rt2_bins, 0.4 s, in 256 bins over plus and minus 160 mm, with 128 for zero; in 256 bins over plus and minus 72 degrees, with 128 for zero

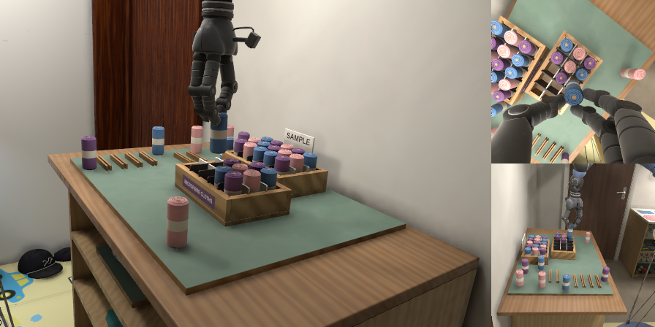R 658 -117 203, 2 -2 -100, -66 -75 0, 17, tips 0 -24 176, 15 25 178, -15 6 176. Base. Camera 479 -918 339, 29 92 -28, 96 -28 8

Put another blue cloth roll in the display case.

0 127 129 118 128 128 128 252 128 128 128 128 128 128 128 128 128 128 128 128
